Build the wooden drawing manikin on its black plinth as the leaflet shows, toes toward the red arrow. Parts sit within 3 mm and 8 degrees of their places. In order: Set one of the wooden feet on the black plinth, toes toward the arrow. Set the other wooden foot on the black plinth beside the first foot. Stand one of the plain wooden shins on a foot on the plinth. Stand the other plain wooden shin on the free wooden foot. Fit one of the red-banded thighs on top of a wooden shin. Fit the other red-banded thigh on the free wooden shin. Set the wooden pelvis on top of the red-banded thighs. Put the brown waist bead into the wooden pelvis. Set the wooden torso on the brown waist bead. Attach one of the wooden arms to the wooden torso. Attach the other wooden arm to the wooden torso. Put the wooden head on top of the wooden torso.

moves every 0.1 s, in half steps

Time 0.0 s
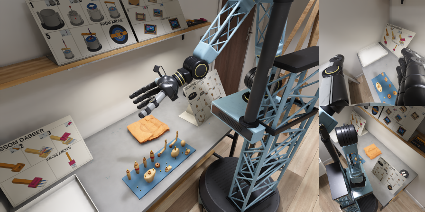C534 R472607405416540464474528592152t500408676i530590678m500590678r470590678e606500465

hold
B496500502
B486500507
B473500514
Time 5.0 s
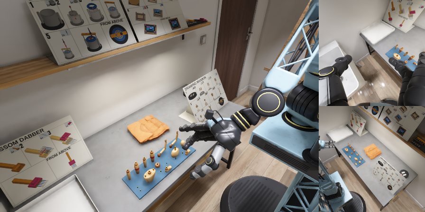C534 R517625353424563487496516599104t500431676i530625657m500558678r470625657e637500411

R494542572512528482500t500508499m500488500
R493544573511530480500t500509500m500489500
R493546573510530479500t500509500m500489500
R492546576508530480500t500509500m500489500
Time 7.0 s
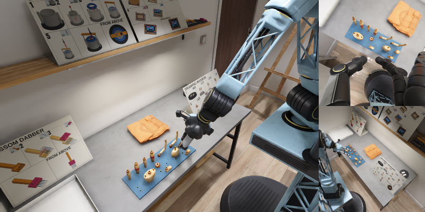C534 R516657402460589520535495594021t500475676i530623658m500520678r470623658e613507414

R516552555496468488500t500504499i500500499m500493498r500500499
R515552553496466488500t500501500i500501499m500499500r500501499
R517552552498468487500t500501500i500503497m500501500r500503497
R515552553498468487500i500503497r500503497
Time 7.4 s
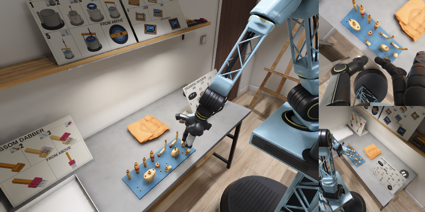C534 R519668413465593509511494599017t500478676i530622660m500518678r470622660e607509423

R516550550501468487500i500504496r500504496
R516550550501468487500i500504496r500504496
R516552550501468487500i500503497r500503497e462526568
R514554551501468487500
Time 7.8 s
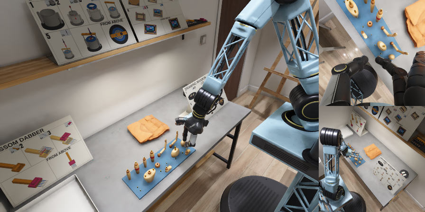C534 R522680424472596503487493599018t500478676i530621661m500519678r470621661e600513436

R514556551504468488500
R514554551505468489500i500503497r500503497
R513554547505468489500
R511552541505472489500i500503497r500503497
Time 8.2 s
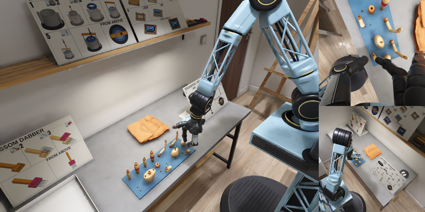C534 R525691434480598501463492593018t500478676i530619662m500520678r470619662e592521451

R508548526504480492500i500503497r500503497
R506540513502490496500i500503497r500503497
R502522503i500507494r500503497
Rr500503497
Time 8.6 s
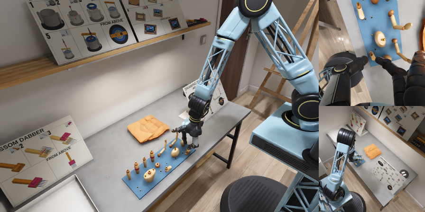C534 R526698436482598500456492590018t500478676i530620661m500520678r470616664e586527456

Ri500508493r500504496
Ri500503497
R501502502r500506495
R501516504e484506484
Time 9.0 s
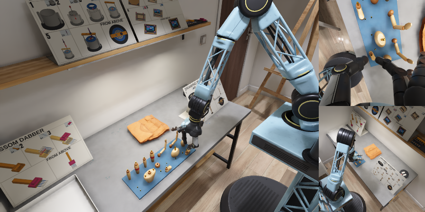C534 R526699437482598501457492590018t500478676i530624657m500520678r470616664e585526456

R499530506
R500542503r500505496
R500546503r500505496
R500538500r500505496
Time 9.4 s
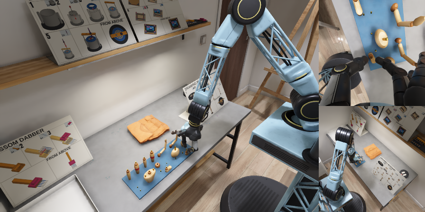C534 R525707437482598500457492590018t500478676i530625657m500520678r470621660e578531450

R500528500r500504496
R500514500r500503497
hold
hold
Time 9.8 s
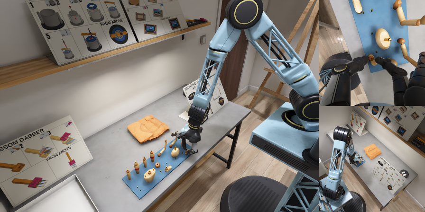C534 R525710437482598501457492590018t500478676i530625657m500520678r470624657e574533445

hold
hold
Rt500501500m500499500
Rt500504500m500495500
hold
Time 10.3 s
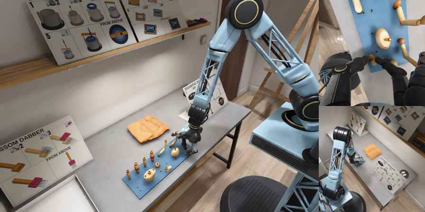C534 R525710437482598501457492590014t500480676i530625657m500517678r470624657e574533444

Rt500504500m500495500
Rt500504500m500495500
Rt500504500m500495500
Rt500504500m500495500
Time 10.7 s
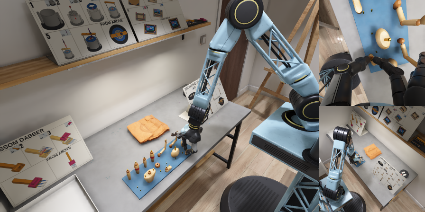C534 R525710437482598501457492590004t500484676i530625657m500512678r470624657e574533444

Rt500504500m500495500
Rt500502499m500495498
Rt500507497i500494505m500487494r500495505
Rt500512494i500493506m500479489r500493506
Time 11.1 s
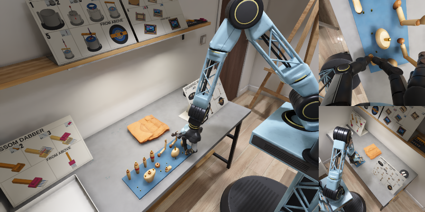C534 R525710437482598501457492590001t500485676i530622659m500510678r470623659e574533444

Rt500514493i500493506m500478488r500493506
R501496502t500515494i500492506m500478489r500492506
R501478502t500514494i500492506r500492506e523486518
R500454500i500492506r500492506e543474541
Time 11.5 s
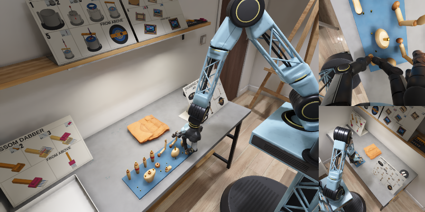C534 R525707437482598501457491590000t500486675i530613667m500509677r470613667e575532446

R500436500i500492505r500492505e560468558
R501432502i500492505r500492505e565468557
R500430503i500492505r500493504e566470549
R494424512500506500500i500492504r500493504e568470545
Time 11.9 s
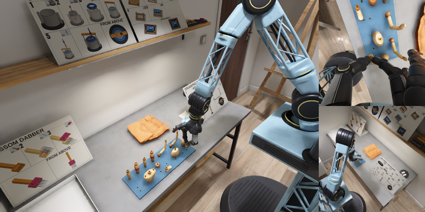C534 R525693438482598501457491590000t500486675i530603673m500509677r470604672e589524455

R487420526500512500500e570470541
R478430552499520498500e559480539
R468450576499528498500i500496502r500497501
R461474594497530500500
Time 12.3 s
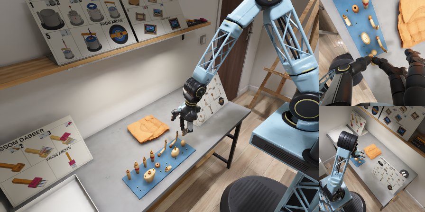C534 R520679450483598504473491596000t500486675i530597675m500509677r470599675e601520463

R457494603500532500500r500497501
R459506605500532500500r500496501e485524535
R456510601500532500500e480526531
R456510601501532502500
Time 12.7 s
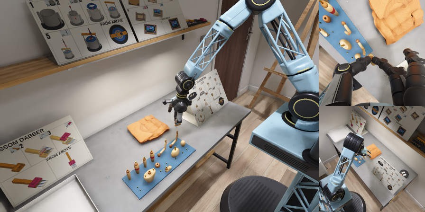C534 R511680472485599507495492600000t500486675i530595676m500509677r470594676e599525472

R459512602503532500500
R459512602503532500500
R459512602501532502500e475534530
R457510603501532502500e473536528
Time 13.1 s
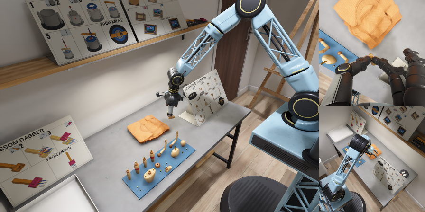C534 R502683493487599510519492598000t500486675i530595676m500509677r470594676e594532480

R458510600503530500500e471540528
R459512602503530500500e471542528
R459512602501532502500e469546529
R457510603501532502500
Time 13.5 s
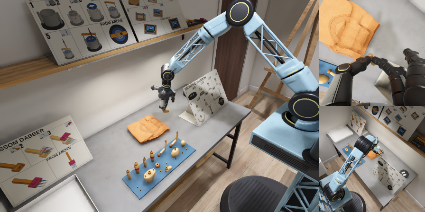C534 R493685515490599513541492591000t500486675i530595676m500509677r470594676e588542487

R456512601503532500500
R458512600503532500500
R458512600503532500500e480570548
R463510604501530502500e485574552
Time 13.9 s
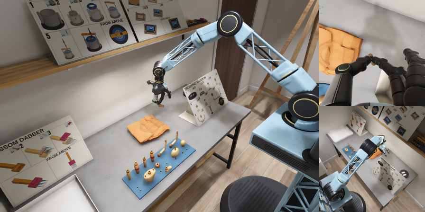C534 R484687536494599516561491579000t500486675i530595676m500509677r470594676e582555495

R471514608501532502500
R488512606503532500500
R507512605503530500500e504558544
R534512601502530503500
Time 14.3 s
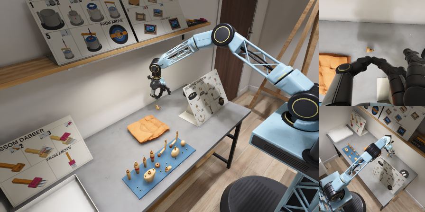C534 R483690559497599517577491563000t500488674i530595676m500506676r470594676e580570504

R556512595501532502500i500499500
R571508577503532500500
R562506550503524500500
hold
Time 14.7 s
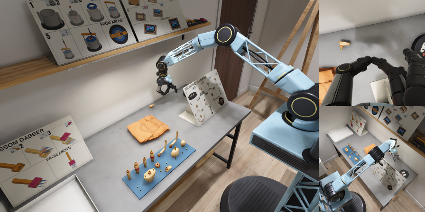C534 R496692573500598518588492547000t500488674i530594676m500506676r470594676e586572511

R504498502
hold
R500500500t500506497i500494502m500489495r500494503
Rt500500499i500491503m500498499r500492503
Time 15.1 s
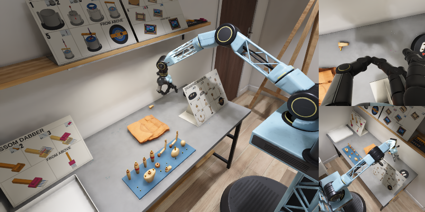C534 R496692573500598518588491547000t500488674i530591677m500506676r470591677e586572511

Rt500498500i500501500m500502500r500500501
Rt500497501i500507497m500503501r500507497
Rt500489504i500513494m500515505r500513494
Rt500461510i500519490m500537509r500517491
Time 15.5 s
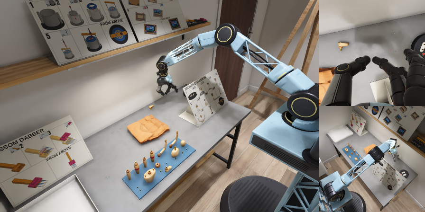C534 R495692573500598518588491547011t500481677i530598674m500515680r470598674e586572511

Rt500436506i500518490m500567505r500522487
Rt500439500i500521486m500564498
Rt500455493i500516488m500539495r500515489
Rt500474492m500523493r500510492
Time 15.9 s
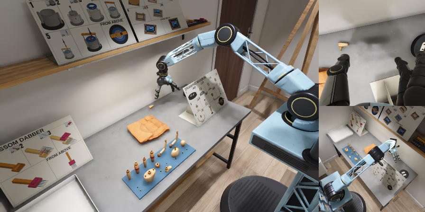C534 R495692573500598518588491547141t500417680i530622659m500581682r470620661e586572511

Rt500485494
hold
R496500498t500499498m500500499
R483508490502504503500t500505499m500495499
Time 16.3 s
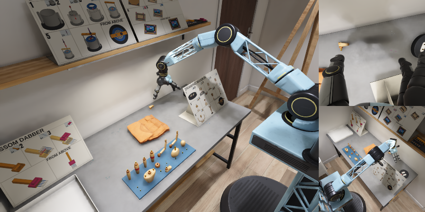C534 R495692572500598518588491547152t500409676i530624657m500589679r470624657e586572511

R466518480505508504500t500508500m500491500
R448530468508514504500t500510499m500490499
R433538459512518506500t500510500m500490500
R423544459515518507500t500509500m500490500
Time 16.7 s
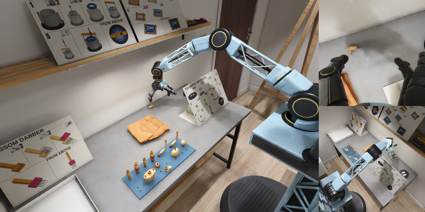C534 R483699566498597524593493536132t500421676i530624657m500576678r470624657e578576506

R422542465513518505500t500507500m500490500e424544448
R426538478513516505500t500506500m500489500e431552453
R436534489512514504500t500506499m500489500
R450526498510510503500t500507499m500489500
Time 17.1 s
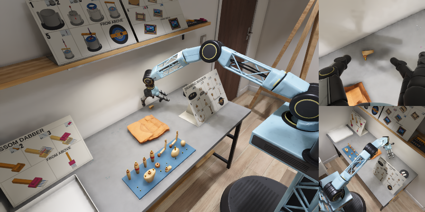C534 R468707562499595532597493525111t500428676i530624657m500563678r470624657e564587497

R462518502507508503500t500508499m500489500
R480510502t500508500m500489500
Rt500508500m500488500
Rt500509500m500488494
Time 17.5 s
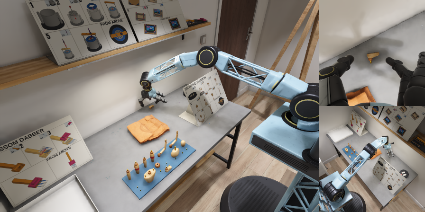C534 R465708562499594534597493522089t500437676i530624657m500549678r470624657e560593495

Rt500509500m500488489
Rt500510500m500489485
Rt500509500m500491487
Rt500509498m500491492
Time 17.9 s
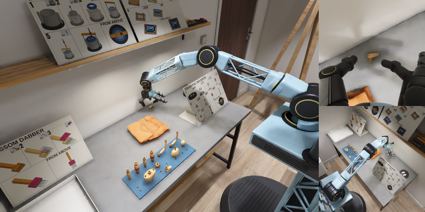C534 R464708562499594534597493522063t500447676i530624657m500534662r470624657e560593495

Rt500510493m500490497
Rt500511488m500494500
Rt500511484m500495500
Rt500510488m500496500
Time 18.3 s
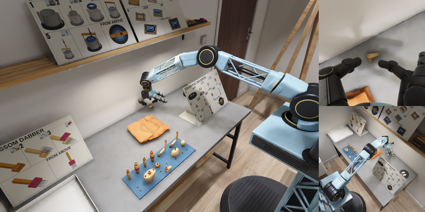C534 R464708562499594534597493522041t500462662i530624657m500526660r470624657e560593495

Rt500509493
Rt500507498
Rt500506500
Rt500506501
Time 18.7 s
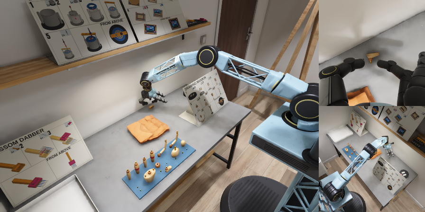C534 R465708562499594534597493522030t500470658i530624657m500524660r470624657e560593495

R500502500t500503500m500498499
R500512500501502502500t500501500m500501500
R497526500m500499500
R497536500502504499500t500503499i500498502m500495498r500498502
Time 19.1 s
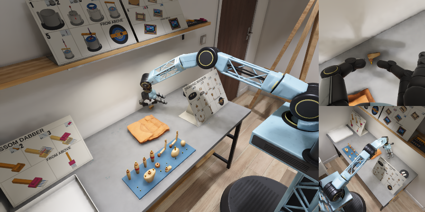C534 R464712562499594535598493521027t500472658i530624657m500523660r470624657e560595495

R498540501502506499500t500501500i500501500m500501500r500500499
R500536500t500502500
R501530502501502502500m500503501
R501516502r500503497
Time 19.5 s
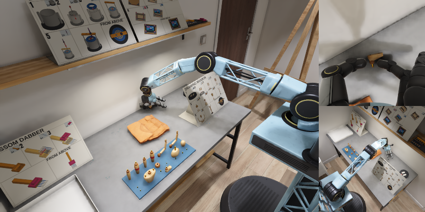C534 R464719562500594535598493518026t500474658i530624658m500523660r470620661e558601495

R501508502500502500500r500503497
R500500500r500503497
hold
Rr500503497
Rr500506494
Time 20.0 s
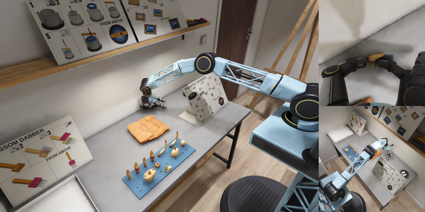C534 R464720562500594535598493518026t500474658i530624658m500523660r470618663e557602495

R501502502
R501506502
R502510499
R502512499
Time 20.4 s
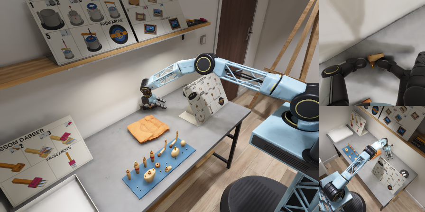C534 R464721562500594535598493518026t500474658i530624658m500523660r470619662e557603495

hold
R500500500r500506494
Rt500499501r500507494
Rr500507493
Rr500504496
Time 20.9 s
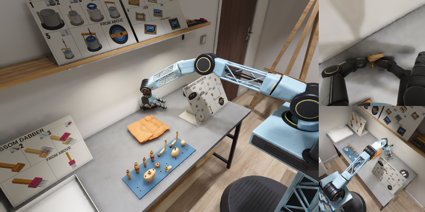C534 R464721562500594535598493518025t500475658i530624658m500523660r470623659e557603495

Rr500503497
Rr500503498
Rt500501500m500499500
Rt500505500m500496500
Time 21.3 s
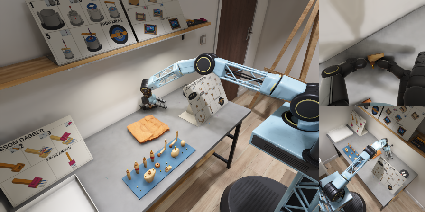C534 R464721562500594535598493518025t500475658i530624658m500523660r470623658e557603495

hold
Rm500495500
Rt500503500m500495500
Rt500503500
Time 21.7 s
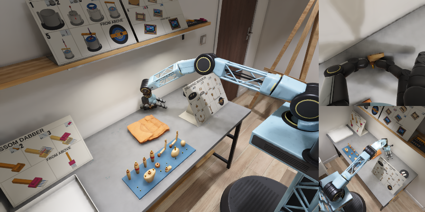C534 R464721562500594535598493518015t500479658i530624658m500518660r470625657e557603495

Rt500503500m500495500
Rt500503500m500495500
Rt500504500
Rt500501499m500498499r500499501
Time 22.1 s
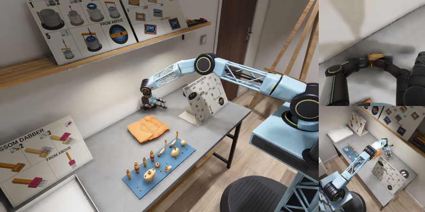C534 R464721562500594535598493518009t500481658i530624658m500514660r470625657e557603495

Rt500502498i500497502m500495497r500493506
Rt500501498i500493506m500497497
Rt500503499i500492506m500495498r500492506
Ri500495504m500496499r500492506
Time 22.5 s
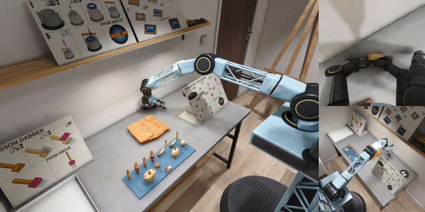C534 R464721562500594535598493518008t500482657i530616665m500513659r470619662e557603495

Rt500503499i500497502m500496499r500492506
Rt500504498i500498501m500495498r500492506
Ri500498501m500494497r500492505
Rt500505497i500499500m500493496r500492505
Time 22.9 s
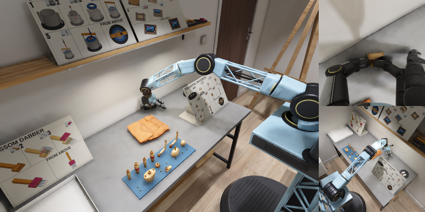C534 R464721562501594535598492518007t500482658i530607671m500513660r470615665e557603495

Rm500492496r500492505
Rt500506497r500492505
Ri500505497m500491495r500492505
hold
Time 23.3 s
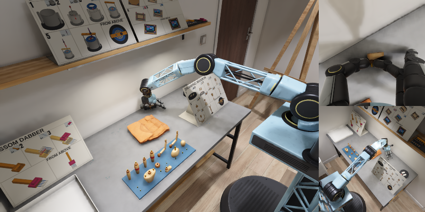C534 R464721562501594535598492518007t500482658i530603673m500513660r470613666e557604495

Rr500492505
hold
hold
R498480501
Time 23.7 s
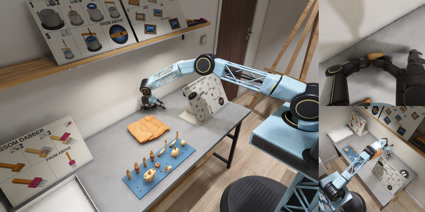C534 R464721562502594535598492518007t500482658i530608670m500513660r470612666e557604495

R499456496498500504500
R510438476491496501500r500492505
R520436449483490497500r500492505
R529444426479488495500r500492504
